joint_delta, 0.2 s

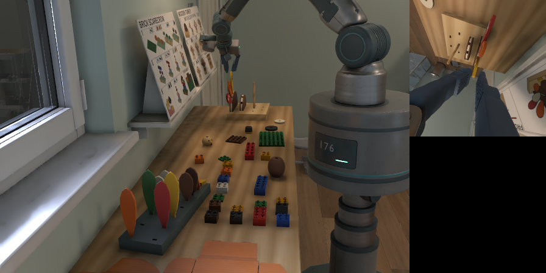R joints 89 42 90 -51 37 94, -77 -692 233, -46 -34 -82, 59 -81 0, 15. Torso joints 193. Base. Camera 1299 702 569, -63 -71 -31, -74 67 -4

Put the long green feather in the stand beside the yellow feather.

R463464548492514542500
